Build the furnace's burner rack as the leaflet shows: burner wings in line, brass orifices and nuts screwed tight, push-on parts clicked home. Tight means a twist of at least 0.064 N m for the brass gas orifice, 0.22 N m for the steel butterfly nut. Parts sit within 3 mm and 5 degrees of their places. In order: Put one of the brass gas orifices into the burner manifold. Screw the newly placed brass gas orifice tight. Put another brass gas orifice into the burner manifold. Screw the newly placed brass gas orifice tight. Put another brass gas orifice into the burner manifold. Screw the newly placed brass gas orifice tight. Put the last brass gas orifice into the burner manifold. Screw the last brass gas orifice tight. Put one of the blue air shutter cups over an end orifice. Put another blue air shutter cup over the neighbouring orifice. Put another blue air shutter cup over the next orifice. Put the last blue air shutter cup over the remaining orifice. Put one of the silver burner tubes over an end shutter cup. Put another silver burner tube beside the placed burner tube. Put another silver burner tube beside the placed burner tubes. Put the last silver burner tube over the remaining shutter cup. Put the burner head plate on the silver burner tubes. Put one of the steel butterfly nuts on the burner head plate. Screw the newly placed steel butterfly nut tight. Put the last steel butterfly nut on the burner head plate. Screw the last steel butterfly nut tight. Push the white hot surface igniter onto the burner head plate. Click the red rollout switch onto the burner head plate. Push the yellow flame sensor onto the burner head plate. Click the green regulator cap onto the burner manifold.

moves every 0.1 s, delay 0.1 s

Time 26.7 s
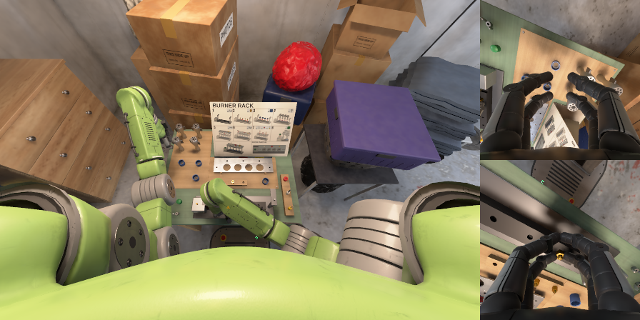C562 R480690293500600500413500451000t518495645i518507645m482512645r482487645e545636253 L415656358500600500467500594022t518519646i518481646m482481646r482519646e439615288 E500562

hold
R501498499i500496499m500489496r500511496
R501497500500495500500t500501500i500499500m500496499r500504499
R503496502500476500500t500499500i500501500m500501500r500499500
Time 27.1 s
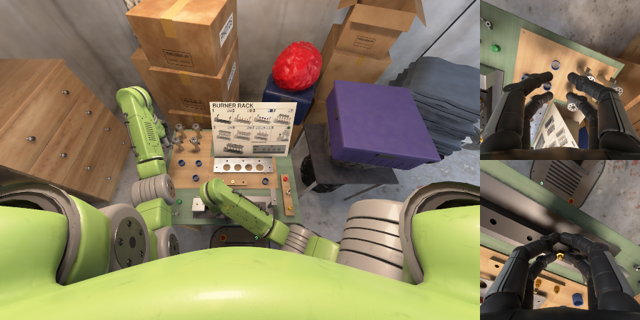C562 R480690293500600500414500448000t518495645i518508645m482513646r482487646e545636253 L415656358500600500467500594022t518519646i518481646m482481646r482519646e439615288 E500562

R506495504500456501500t500499500
R506497505500448500500t500498499i500502499m500502499r500499499
R505500506501447500500t500497500i500503500m500503500r500498500
R503500506500447500500t500492500i500506500m500506500r500494500
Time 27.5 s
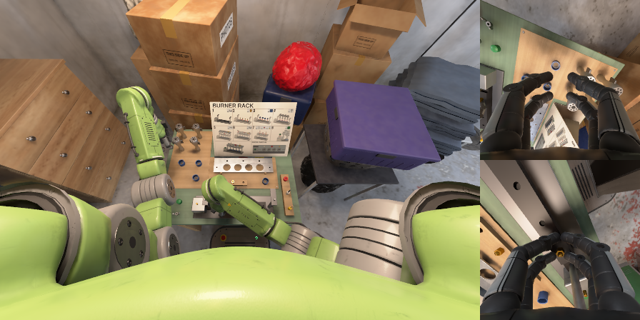C562 R482689295500600500470500405002t518492645i518510645m482515645r482485646e546634253 L415656358500600500467500594022t518519646i518481646m482481646r482519646e439615288 E500562

R502500507500447500500t500491501i500507501m500506501r500495501
R500499508501447500500t500493501i500506501m500504501r500498500
R498499506501447500500t500496501i500504501m500501501
R496500505500447500500m500499501
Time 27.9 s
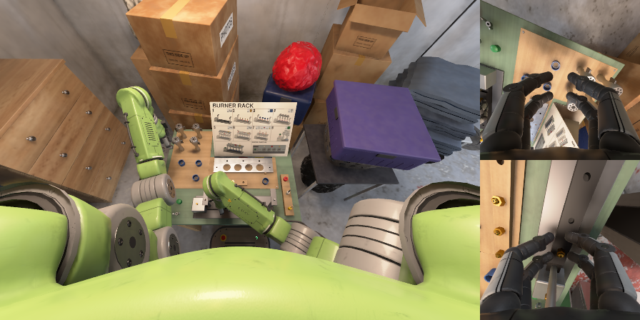C562 R481689299500600500549500413018t518483646i518517646m482520646r482481646e544632254 L415656358500600500467500594022t518519646i518481646m482481646r482519646e439615288 E500562

R496500505500450500500t500498501r500500501
R497501503500466500500i500501501
R499504501500484500500
hold
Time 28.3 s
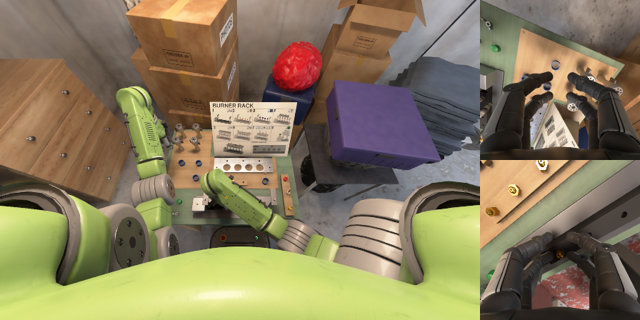C562 R480690300501600500586499449021t518481647i518518647m482519647r482481647e542630256 L415656358500600500467500594022t518519646i518481646m482481646r482519646e439615288 E500562

hold
hold
hold
Rt500516497i500488497m500486495r500514495
Rm500485494r500515494
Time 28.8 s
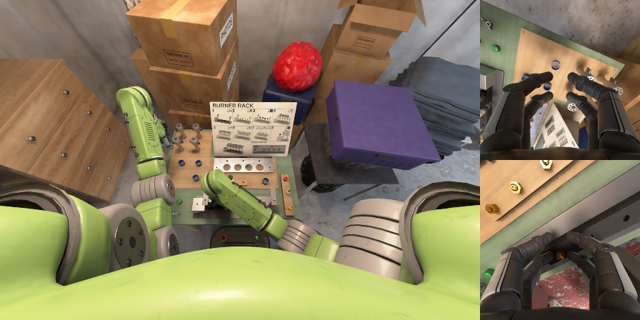C562 R480690300500600500586500449015t518485646i518516646m482516646r482484646e542630256 L415656358500600500467500594022t518519646i518481646m482481646r482519646e439615288 E500562

Ri500488497m500486494r500514494
Ri500492498m500486494r500514494
hold
Rm500486494r500514494
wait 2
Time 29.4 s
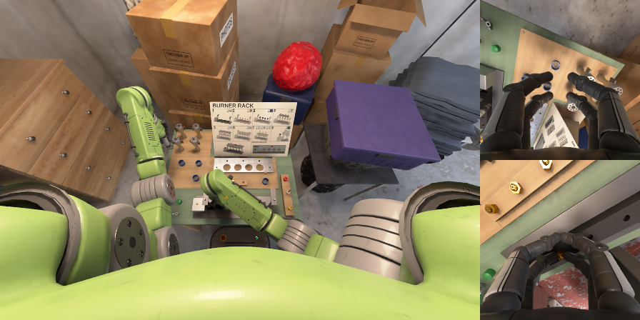C562 R480690300501600500586499449000t518495645i518507645m482513645r482488645e542630256 L415656358500600500467500594022t518519646i518481646m482481646r482519646e439615288 E500562

hold
R503499497500523501500
R506499494500546501500
R506499492500554500500
R504499491500555500500
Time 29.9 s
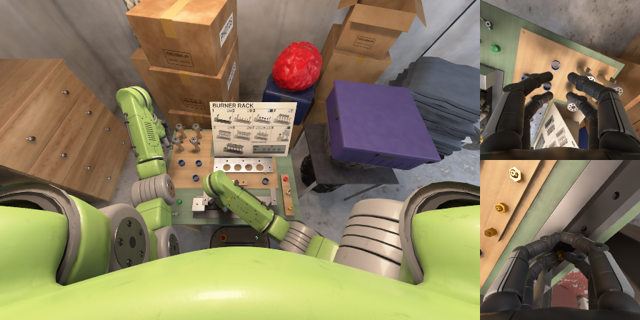C562 R481690299500600500547500412000t518495645i518507645m482513645r482488645e544632254 L415656358500600500467500594022t518519646i518481646m482481646r482519646e439615288 E500562

R502499490500556500500
R501499490500556500500
R499499491500555500500
R497500491500555500500e499502500
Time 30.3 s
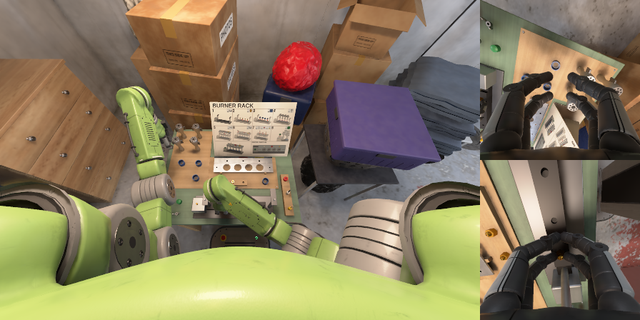C562 R482690295500600501465501406000t518495645i518507645m482513645r482488645e546635253 L415656358500600500467500594022t518519646i518481646m482481646r482519646e439615288 E500562

R495499492500555500500
R495499494499551500500
R496499496499531501500
R499499498500511501500
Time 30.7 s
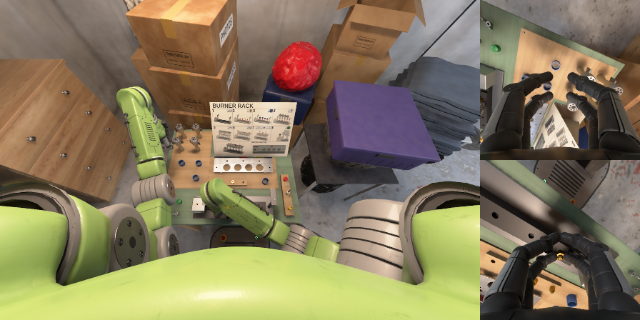C562 R480691293500600500414500450000t518495645i518507645m482513645r482488645e545636253 L415656358500600500467500594022t518519646i518481646m482481646r482519646e439616288 E500562

hold
hold
R500499499500499500500t500502499i500496499m500490496r500511496
R501498500500494500500t500501500i500499500m500496499r500504499
R503496502500476500500t500499500i500501500m500501500r500499500
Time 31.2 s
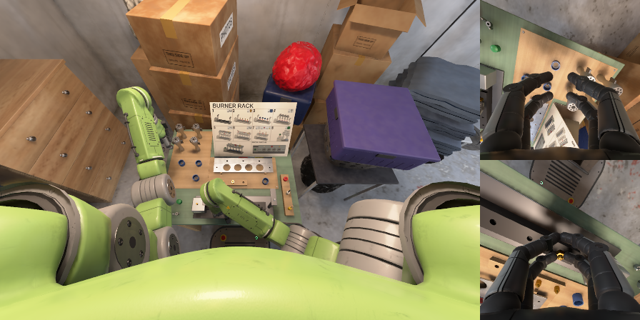C562 R480690293500600500414500450000t518495645i518508645m482513645r482487645e545636253 L415656358500600500467500594022t518519646i518481646m482481646r482519646e439616288 E500562

R505495504500457500500t500499500i500501500m500501500
R505497505500448500500t500498500i500502500m500502500r500499500
R505500506500447500500t500497500i500503500m500503500r500498500
R503500507501447500500t500493500i500507500m500506500r500494500
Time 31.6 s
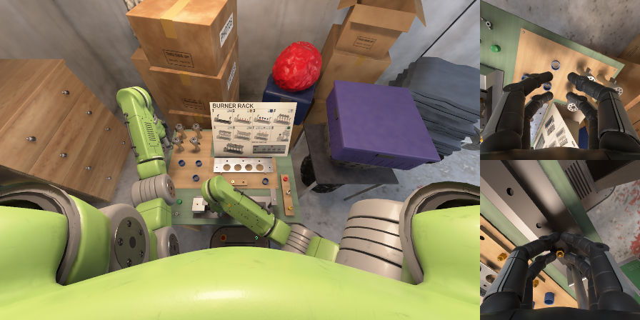C562 R481689295500600500461500408001t518493645i518509646m482514645r482486645e546634253 L415656358500600500467500594022t518519646i518481646m482481646r482519646e439616288 E500562

R502500507501447500500t500491501i500507501m500505501r500494501
R500499507500447500500t500492501i500506501m500503501r500496501
R498499507500446500500i500504501m500500501r500499501
R496499506500447500500r500501500
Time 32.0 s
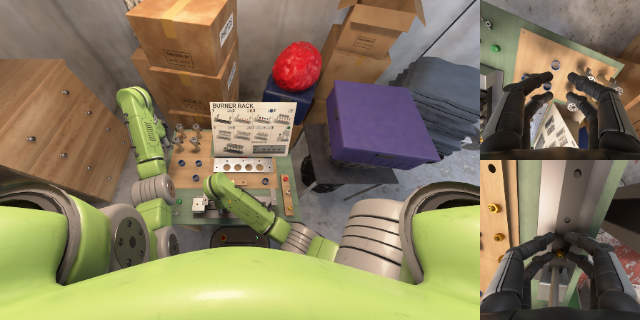C562 R481689298500600500539500408018t518483646i518516646m482519646r482480646e544632254 L415656358500600500467500594022t518519646i518481646m482481646r482519646e439616288 E500562

R496500505500450500500r500502500
R497502502501467501500r500501500
R499503500501484501500
R501503499
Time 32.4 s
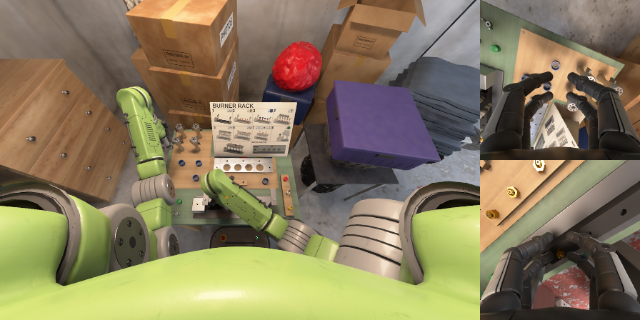C562 R480690300500600500585500447020t518482646i518518647m482518646r482481646e543631255 L415656358500600500467500594022t518519646i518481646m482481646r482519646e439616288 E500562

R501501500500499500500
hold
hold
Rt500509500i500492500m500492501r500508501
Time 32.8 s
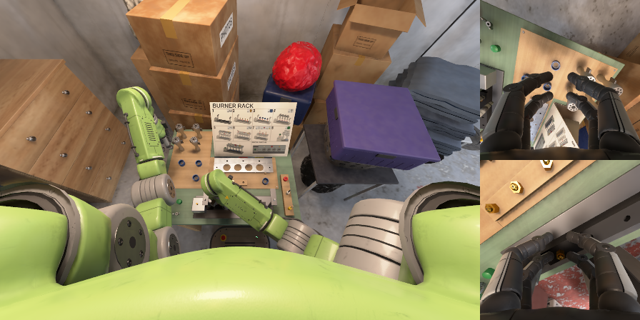C562 R480691300500600500586500449020t518482646i518518647m482518646r482481646e542631256 L415656358500600500467500594022t518519646i518481646m482481646r482519646e439616288 E500562

Rt500515498i500489498m500486495r500514495
Rt500513497i500488497m500485494r500515494
Ri500490497m500485494r500514494
Rm500486494r500514494
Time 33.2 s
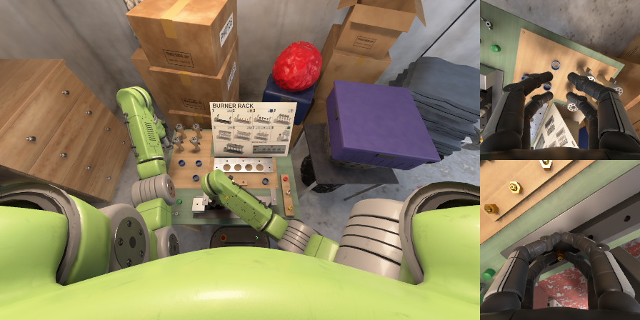C562 R480691300500600500586500449000t518495645i518508645m482513646r482488645e543631256 L415656358500600500467500594022t518519646i518481646m482481646r482519646e439616288 E500562

hold
Ri500495498
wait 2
R503499497500523500500
R506499494500547500500e505502496
R506498492500554500500e506502495
